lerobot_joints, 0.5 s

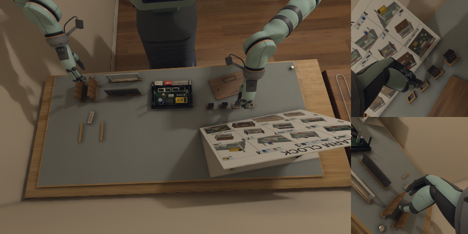R joints 119 113 -94 135 99 -68 67, 468 -318 136, 0 0 -100, 100 9 0, 32, tips 13 17 105, 18 61 106, 3 62 105. L joints 95 84 -77 112 85 -70 78, 595 276 74, 0 0 -100, -100 1 0, 8, tips 12 -29 105, 19 -48 106, 4 -50 105. Torso joints 126. Base. Camera 813 46 682, -27 -3 -96, 5 100 -5
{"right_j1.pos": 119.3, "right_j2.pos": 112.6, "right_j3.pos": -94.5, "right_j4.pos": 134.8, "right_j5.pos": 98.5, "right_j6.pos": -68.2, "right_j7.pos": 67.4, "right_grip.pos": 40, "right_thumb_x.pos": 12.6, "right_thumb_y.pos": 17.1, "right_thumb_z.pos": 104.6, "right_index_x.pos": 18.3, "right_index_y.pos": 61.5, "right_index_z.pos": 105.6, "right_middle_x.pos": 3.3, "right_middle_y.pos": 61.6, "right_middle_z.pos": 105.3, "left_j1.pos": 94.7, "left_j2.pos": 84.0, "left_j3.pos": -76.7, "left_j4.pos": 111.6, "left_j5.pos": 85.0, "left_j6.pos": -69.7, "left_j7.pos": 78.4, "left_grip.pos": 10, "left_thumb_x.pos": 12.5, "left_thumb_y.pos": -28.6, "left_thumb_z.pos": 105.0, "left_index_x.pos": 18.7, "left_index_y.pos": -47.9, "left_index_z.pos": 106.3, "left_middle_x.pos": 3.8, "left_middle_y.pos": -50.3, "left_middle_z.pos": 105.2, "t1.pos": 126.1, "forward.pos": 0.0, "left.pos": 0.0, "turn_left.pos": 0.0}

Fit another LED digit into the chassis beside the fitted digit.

{"right_j1.pos": 119.2, "right_j2.pos": 112.6, "right_j3.pos": -94.5, "right_j4.pos": 134.8, "right_j5.pos": 98.5, "right_j6.pos": -68.2, "right_j7.pos": 67.4, "right_grip.pos": 40, "right_thumb_x.pos": 13.2, "right_thumb_y.pos": 16.6, "right_thumb_z.pos": 104.3, "right_index_x.pos": 18.3, "right_index_y.pos": 61.3, "right_index_z.pos": 105.5, "right_middle_x.pos": 3.2, "right_middle_y.pos": 60.8, "right_middle_z.pos": 105.3, "left_j1.pos": 101.3, "left_j2.pos": 83.4, "left_j3.pos": -74.7, "left_j4.pos": 112.9, "left_j5.pos": 93.3, "left_j6.pos": -78.4, "left_j7.pos": 81.5, "left_grip.pos": 0, "left_thumb_x.pos": 13.9, "left_thumb_y.pos": -39.3, "left_thumb_z.pos": 101.5, "left_index_x.pos": 17.6, "left_index_y.pos": -39.3, "left_index_z.pos": 103.3, "left_middle_x.pos": 3.8, "left_middle_y.pos": -47.7, "left_middle_z.pos": 104.2, "t1.pos": 126.0, "forward.pos": 0.1, "left.pos": 0.0, "turn_left.pos": 0.0}
